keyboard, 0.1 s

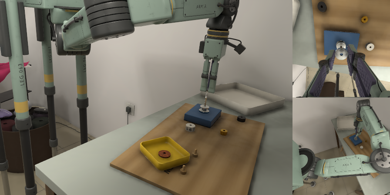R 220 219 745, 0 100 -1, -46 0 -89, 28. Base. Camera 348, 2 35 94, 100 -7 0

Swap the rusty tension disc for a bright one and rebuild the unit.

> f1 x11
